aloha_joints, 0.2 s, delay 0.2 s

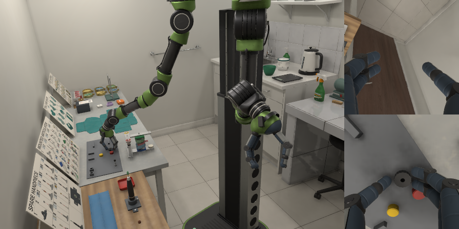R joints 39 18 47 -18 -28 -153, 468 -558 822, -1 2 -100, -60 80 2, 31, tips 0 -25 146, 12 23 147, -12 24 147. L joints 36 -4 134 -45 -78 -108, 388 561 1229, 41 46 -79, -38 87 31, 67, tips 0 42 145, 12 -42 147, -12 -41 147. Torso joints 827. Base. Camera 986 983 1705, -50 -77 -40, -81 58 -8
[0.635, -0.070, 2.337, -0.781, -1.368, -1.887, 0.53, 0.000, 0.042, 0.145, 0.012, -0.042, 0.147, -0.012, -0.041, 0.147, 0.687, 0.317, 0.824, -0.314, -0.495, -2.678, 0.25, 0.000, -0.025, 0.146, 0.012, 0.023, 0.147, -0.012, 0.024, 0.147, 0.827, 0.000, 0.000, 0.000]

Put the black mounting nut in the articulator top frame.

[0.634, -0.070, 2.337, -0.781, -1.369, -1.887, 0.53, 0.000, 0.042, 0.145, 0.012, -0.042, 0.147, -0.012, -0.042, 0.147, 0.687, 0.318, 0.822, -0.313, -0.495, -2.678, 0.05, 0.000, -0.016, 0.145, 0.012, 0.013, 0.147, -0.012, 0.015, 0.147, 0.827, 0.000, 0.000, 0.000]
